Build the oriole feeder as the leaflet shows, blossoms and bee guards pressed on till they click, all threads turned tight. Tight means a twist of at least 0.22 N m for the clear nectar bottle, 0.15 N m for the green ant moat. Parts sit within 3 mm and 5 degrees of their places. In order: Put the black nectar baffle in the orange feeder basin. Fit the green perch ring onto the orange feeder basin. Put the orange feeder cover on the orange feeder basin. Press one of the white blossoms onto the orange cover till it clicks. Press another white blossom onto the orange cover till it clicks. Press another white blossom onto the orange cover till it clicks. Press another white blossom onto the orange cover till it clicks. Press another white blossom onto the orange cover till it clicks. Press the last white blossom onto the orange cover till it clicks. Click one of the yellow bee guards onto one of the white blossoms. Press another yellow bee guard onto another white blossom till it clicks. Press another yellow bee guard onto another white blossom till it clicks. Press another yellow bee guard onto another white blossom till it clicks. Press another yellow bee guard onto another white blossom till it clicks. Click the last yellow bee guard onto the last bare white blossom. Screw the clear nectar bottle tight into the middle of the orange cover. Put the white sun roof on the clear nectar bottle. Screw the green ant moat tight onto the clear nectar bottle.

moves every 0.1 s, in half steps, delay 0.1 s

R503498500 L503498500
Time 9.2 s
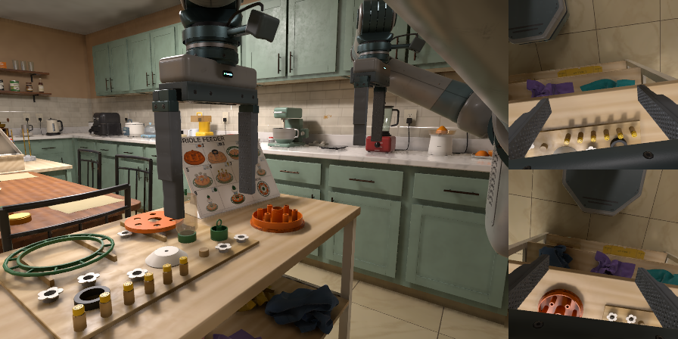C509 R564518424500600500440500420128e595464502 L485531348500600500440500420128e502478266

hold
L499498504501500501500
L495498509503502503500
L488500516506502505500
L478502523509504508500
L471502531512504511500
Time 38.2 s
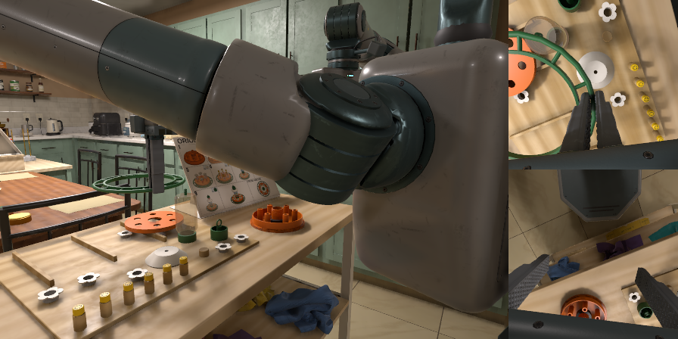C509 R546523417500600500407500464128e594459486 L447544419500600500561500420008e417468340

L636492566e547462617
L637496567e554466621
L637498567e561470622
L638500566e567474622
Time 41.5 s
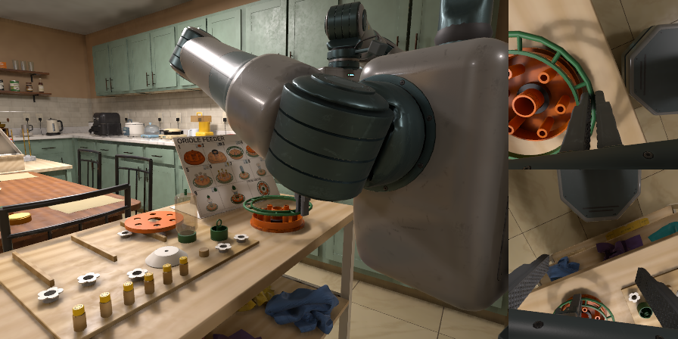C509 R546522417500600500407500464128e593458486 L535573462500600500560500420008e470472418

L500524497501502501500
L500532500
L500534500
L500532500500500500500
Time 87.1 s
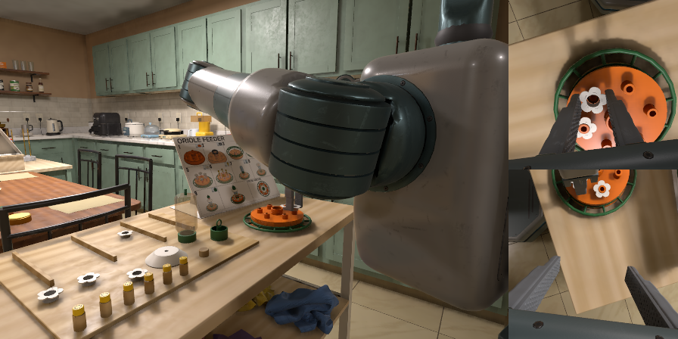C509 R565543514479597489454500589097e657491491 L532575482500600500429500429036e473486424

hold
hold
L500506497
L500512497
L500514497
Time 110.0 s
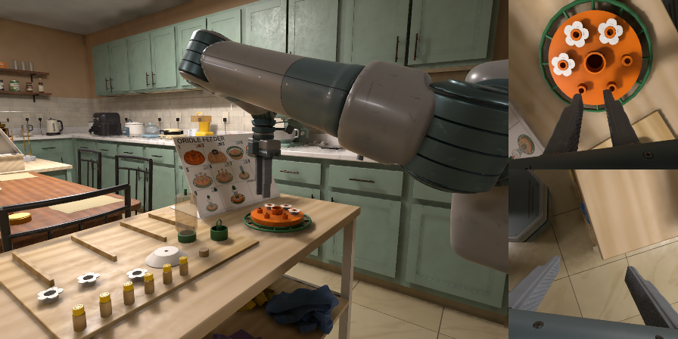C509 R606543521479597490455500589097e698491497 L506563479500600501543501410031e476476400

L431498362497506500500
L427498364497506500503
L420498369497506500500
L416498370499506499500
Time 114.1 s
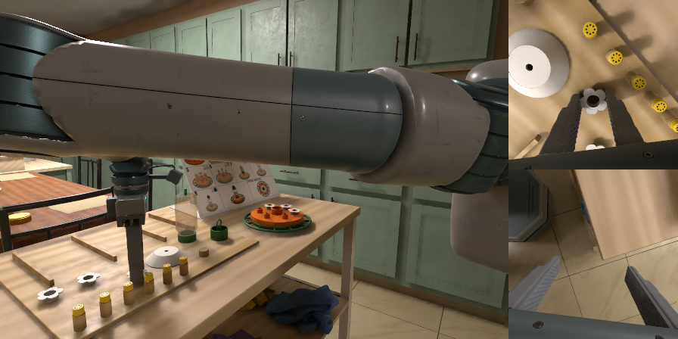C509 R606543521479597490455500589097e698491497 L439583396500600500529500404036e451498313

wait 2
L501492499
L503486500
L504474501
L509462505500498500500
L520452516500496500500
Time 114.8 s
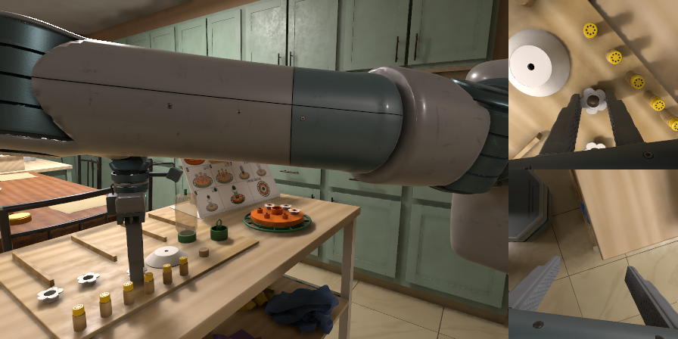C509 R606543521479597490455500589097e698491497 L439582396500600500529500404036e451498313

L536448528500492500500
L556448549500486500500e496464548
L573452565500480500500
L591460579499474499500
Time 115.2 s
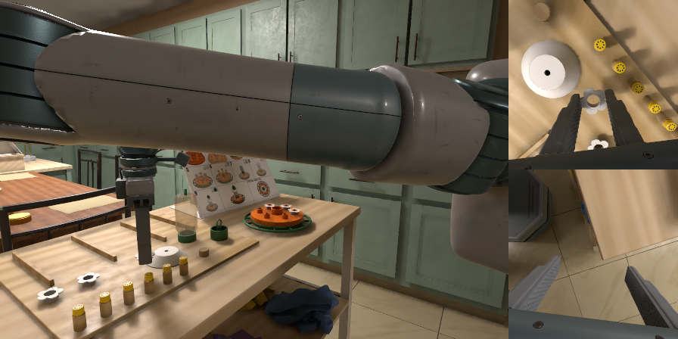C509 R606543521479597490455500589097e698491497 L443574400500600501533501405036e451495316

L602464590500472500500
L610468594500470500500e501456610
L613470596500470500500e506456617
L613470596501470499500e513454624
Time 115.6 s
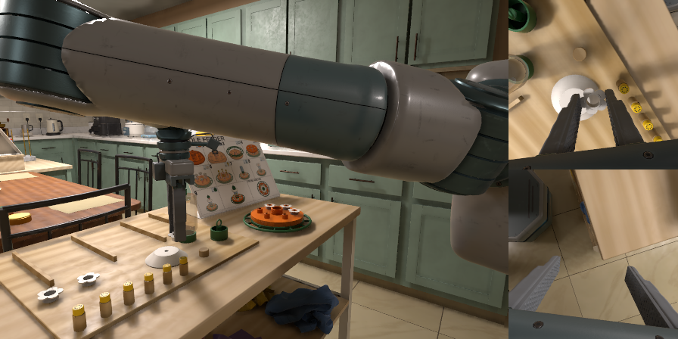C509 R606543521479597490455500589097e698491497 L458568414499600500546500411036e450488330

L614472598501470499500e519458627
L613476599501470499500e525464629
L613482599501470499500e532466630
L613486599501470499500e539470632
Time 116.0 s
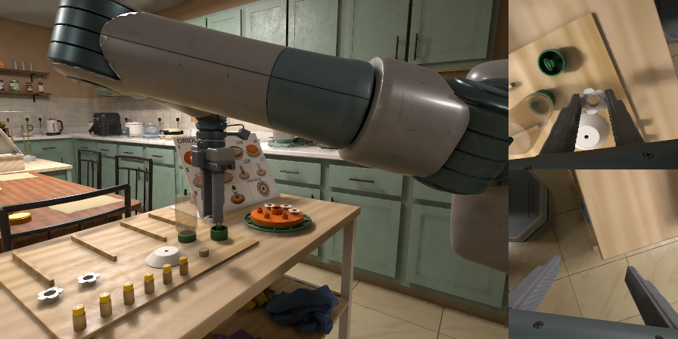C509 R606543521479597490455500589097e698491497 L476564430499600499560500420036e453480350

L614490598501470499500e546474633
L614494598501470499500e552480633
L613500599503470500500e559482631
L611508598503470500500
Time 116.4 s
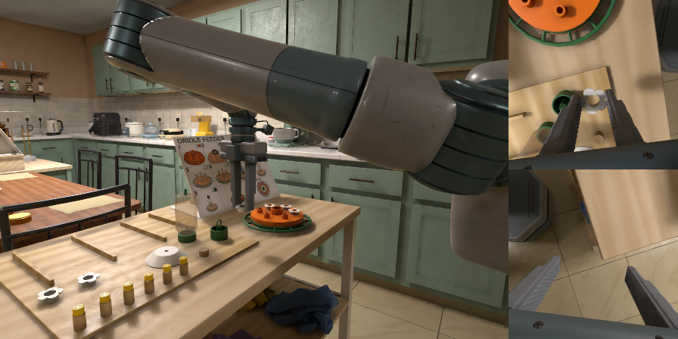C509 R606543521479597490455500589097e698491497 L494562446500600499573500432036e460475371

L610516596501470501500
L604524588501472499500
L594530579501474499500
L575534564501480499500
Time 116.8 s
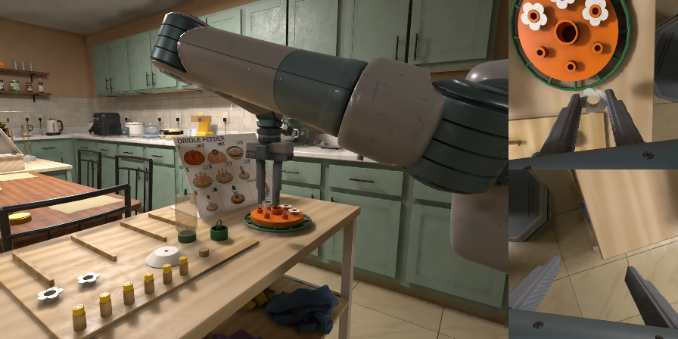C509 R606543521479597490455500589097e698491497 L512565462499600499583500445036e470474391

L556534549503484500500
L535528530
L520520516501494501500
L509512505
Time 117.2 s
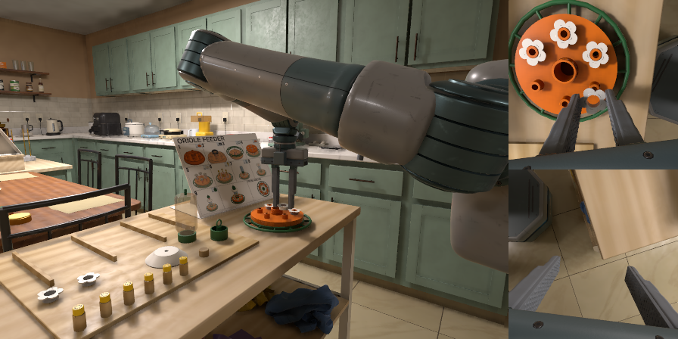C509 R606543521479597490455500589097e698491497 L522570471500600499589500453036e478477403

L503504500500498500500
hold
hold
hold
hold
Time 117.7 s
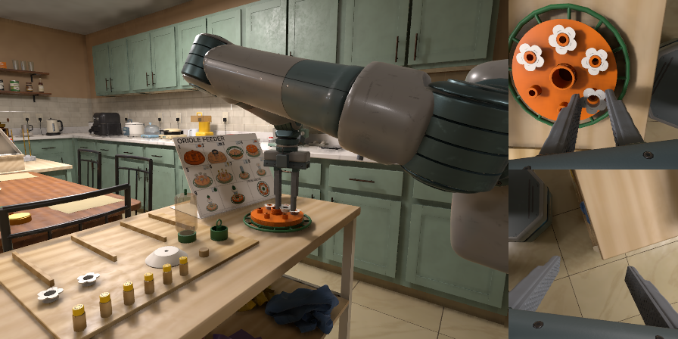C509 R606543521479597490455500589097e698491497 L524572472500600500589500455036e479478404

L498500496
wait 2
L498500496
L498504496
L498508496
L498512496
L497512497
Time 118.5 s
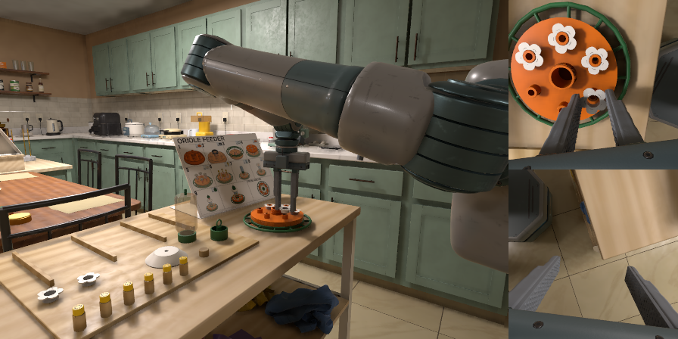C509 R606543521479597490455500589097e698491497 L523573471500600499589500455036e479479404

L499512499
hold
L500506497
hold
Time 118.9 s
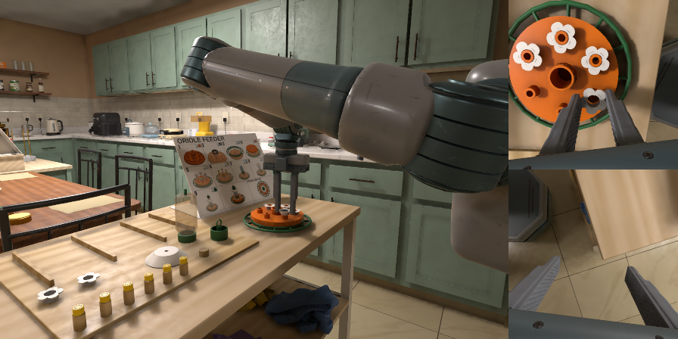C509 R606543521479597490455500589097e698491497 L523574471500600500589500455036e478480404

hold
L500502497
L500500497e504498504
L500498497
L500496497
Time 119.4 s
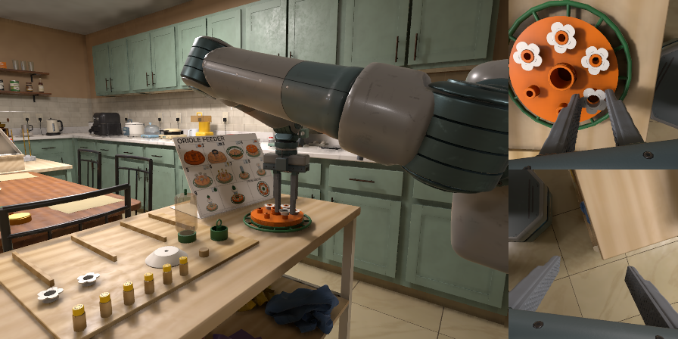C509 R606543521479597490455500589097e698491497 L523574471500600500589500455036e478479404

L500498497
L501500499
L500504497
L500506497
hold
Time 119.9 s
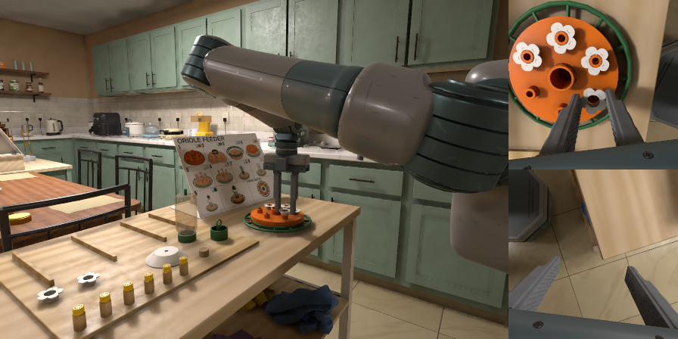C509 R606543521479597490455500589097e698491497 L523574472500600500589500455036e479479404

hold
hold
hold
L500504497
L499510499
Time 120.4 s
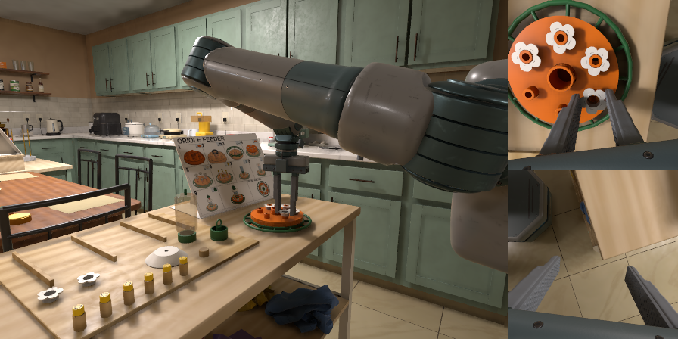C509 R606543521479597490455500589097e698491497 L523575471500600500589500455036e479479404

L499514499
L499512499500500500510
L500506497500500500507
hold
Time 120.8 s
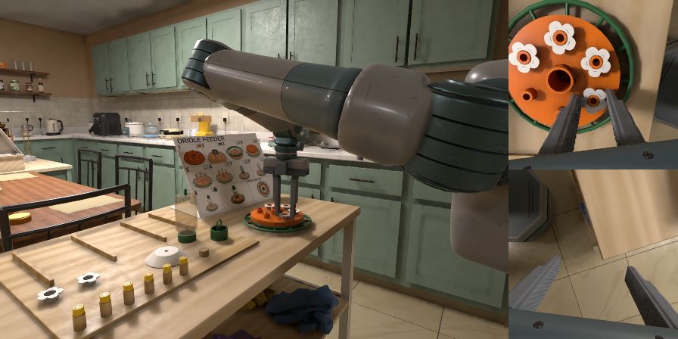C509 R606543521479597490455500589097e698491497 L523577472500600499589500455046e479481405

hold
L500498497
L500486497
L500474497
L500474497
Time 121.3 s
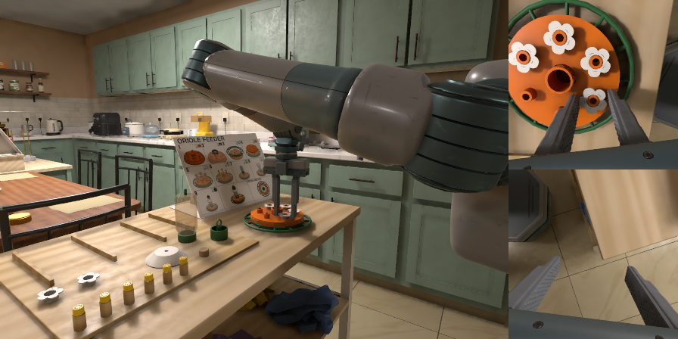C509 R606543521479597490455500589097e698491497 L523576472500600499589500455043e479481405

hold
hold
hold
L499498499501500499479
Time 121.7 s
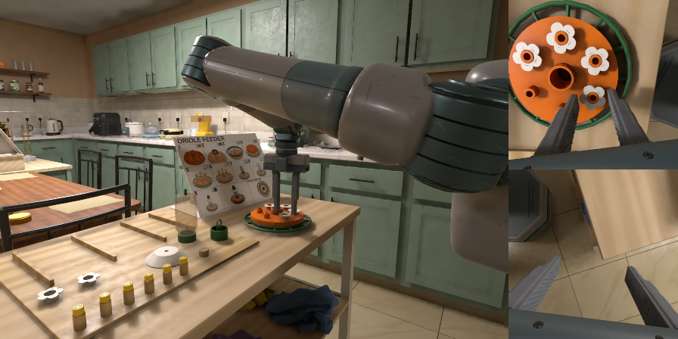C509 R606543521479597490455500589097e698491497 L523574471500600499589500455043e479479404

hold
L500498497
hold
L500500497
L500506497
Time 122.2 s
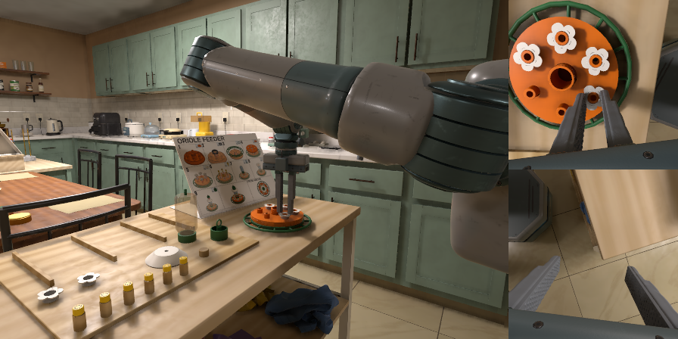C509 R606543521479597490455500589097e698491497 L523574472500600500589500455022e478479404

L500512497
L500518497
L500520497
L500520497
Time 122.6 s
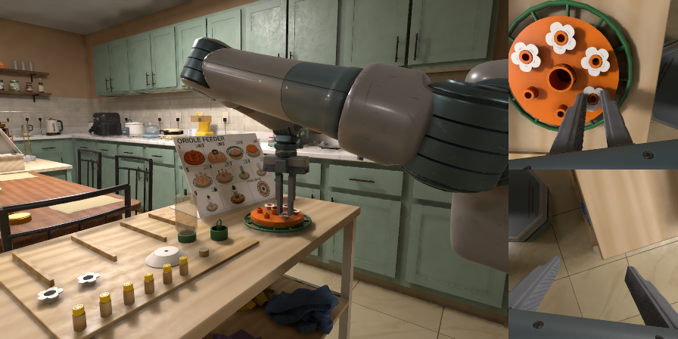C509 R606543521479597490455500589097e698491497 L523575472500600500589500455022e478480404

L500524497
L500526497
hold
L500508497
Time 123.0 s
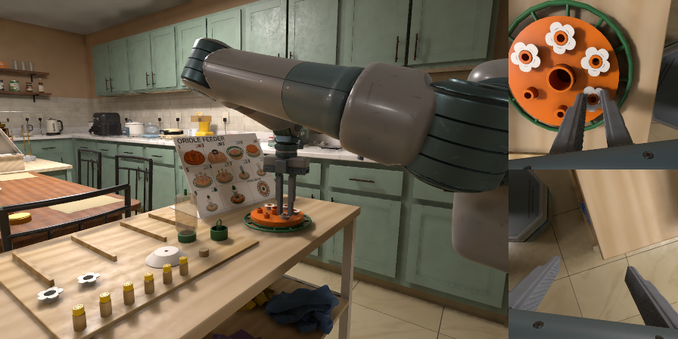C509 R606542520479597490455500589097e698491497 L523576472500600500589500455022e478481405

L500492497
L500488497
hold
hold
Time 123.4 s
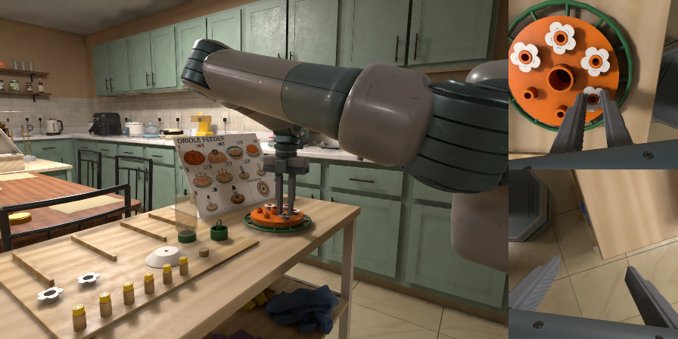C509 R606543521479597490455500589097e698492497 L523575472500600499589500455022e478481404

hold
hold
hold
L499492499
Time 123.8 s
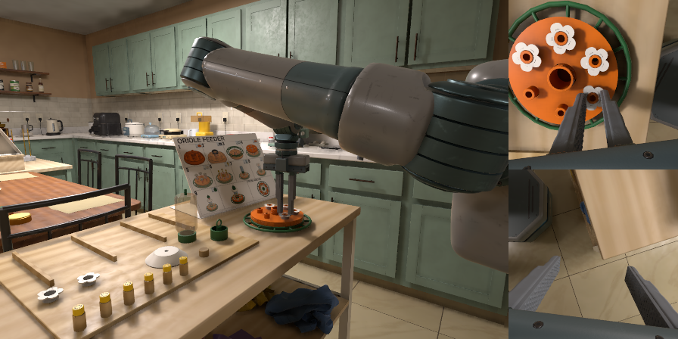C509 R606543521479597490455500589097e698491497 L523574472500600500589500455022e478480404

L500484497
L498472496
L494462492e503480494
L482456484e494474480
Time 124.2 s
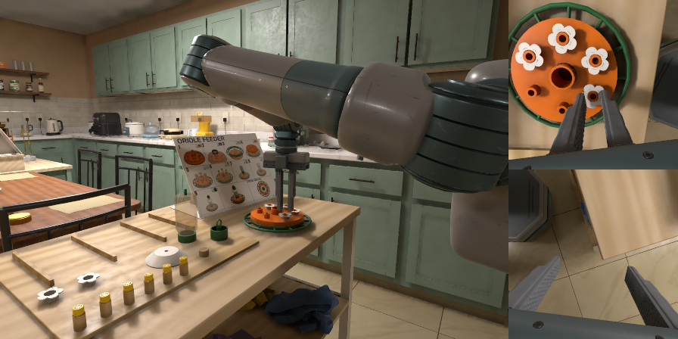C509 R606543521479597490455500589097e698491497 L523572471500600500589500455022e478479404

L465456473500502500503
L445464457
L424476441500504500500
L402490426500506500503
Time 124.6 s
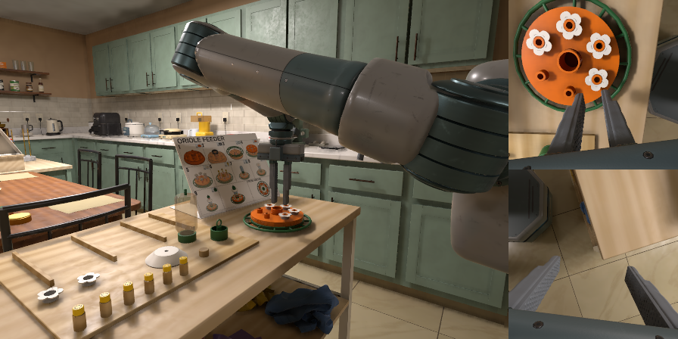C509 R606543521479597490455500589097e698491497 L517565467500600500589500454025e476475398

L389500416500506500505e435506399
L382506410500506500500
L382508407500506500503
L380510405499506501500
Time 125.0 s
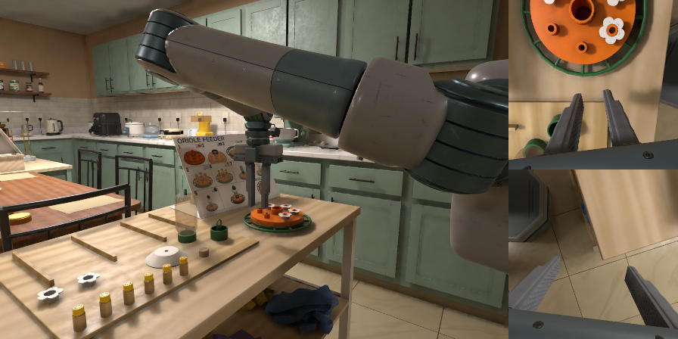C509 R606543521479597490455500589097e698491497 L500565455500600500587500451033e465475383

L379510404499506501500
L378510406499506501500e457522384
L378510406499506501505
L379510407500506500500
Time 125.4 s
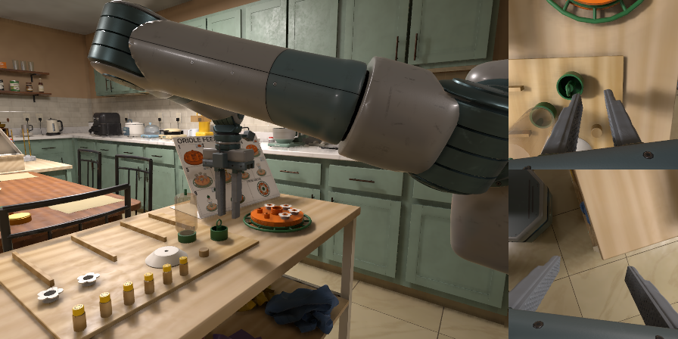C509 R606543521479597490455500589097e698491497 L480567440500600500585500448038e456479363

L379510407500506500503
L378510406499506501500e480530395
L378510406499506501503e486530400
L379510407499506501500e491530407
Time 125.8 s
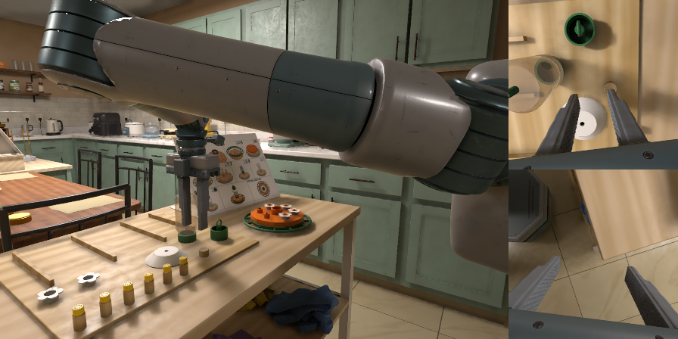C509 R606543521479597490455500589097e698491497 L460569425500600500584500445044e451484344

L380510405499506501500e495528414
L379510407499506501500
L379510407500506500505
L383510408500506500500
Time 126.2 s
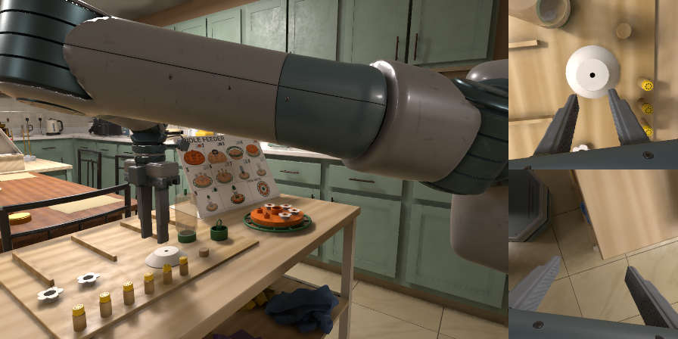C509 R606543521479597490455500589097e698491497 L441571411500600500582500442049e450488329

L386512411
L399514420499504501500e504518457
L415518432499504501500
L439518451
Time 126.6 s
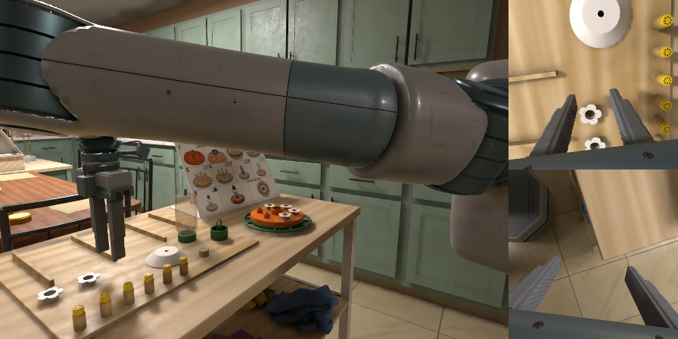C509 R606542521479597490455500589097e698491497 L423573398501600500580499440049e450493318

L459518465
L477512481500502503500
hold
hold
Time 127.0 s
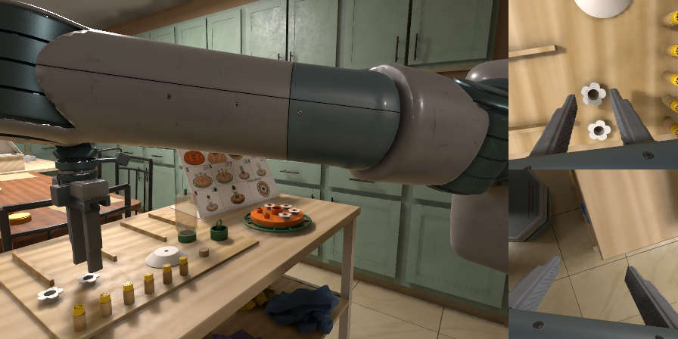C509 R606543521479597490455500589097e698491497 L416576392500600500579500439049e451495315

L500498497
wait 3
L503498500
L504496501
hold
